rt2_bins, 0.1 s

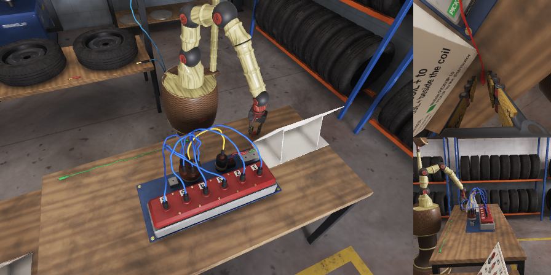R 485 198 35, -8 11 -99, -81 -58 0, 27. Base. Camera 1192 -509 1059, -58 32 -75, 46 89 1

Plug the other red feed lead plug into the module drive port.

0 128 127 126 128 128 128 204 128 128 128
